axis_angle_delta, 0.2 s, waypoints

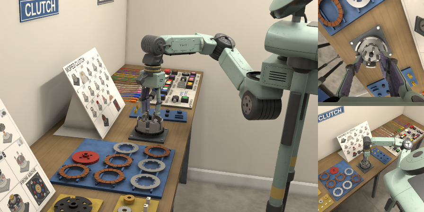R 616 93 928, -3 0 -100, 98 -20 -3, 48. Base. Camera -13 1371 1426, 40 -86 -32, -90 -44 6

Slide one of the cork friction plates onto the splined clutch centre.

position: 0.0 0.1 0.4; rotation: 0.91 -0.06 0.40 0.1
base: 0.0 0.0 0.0
